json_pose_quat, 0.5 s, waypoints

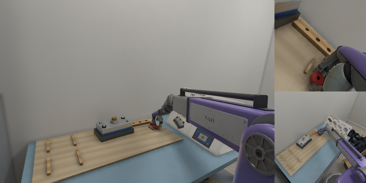R 785 -77 32, 0 0 -100, 95 33 0, 23, tips 15 27 122, 24 65 123, 6 64 123, -8 30 74, -16 31 65. Base. Camera -63 308 473, 94 -27 -23, -27 -96 4
{"arm": {"position": [0.785, -0.077, 0.032], "rotation": [0.000, 0.581, 0.814, -0.002], "gripper": 0.023, "thumb": [0.015, 0.027, 0.122], "index": [0.024, 0.065, 0.123], "middle": [0.006, 0.064, 0.123], "ring": [-0.008, 0.030, 0.074], "little": [-0.016, 0.031, 0.065]}, "base": [0.000, 0.000, 0.000]}

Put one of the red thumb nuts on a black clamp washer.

{"arm": {"position": [0.785, -0.077, 0.045], "gripper": 0.008, "thumb": [0.017, 0.047, 0.115], "index": [0.022, 0.052, 0.120], "middle": [0.006, 0.054, 0.119], "ring": [-0.008, 0.028, 0.067], "little": [-0.016, 0.030, 0.060]}}
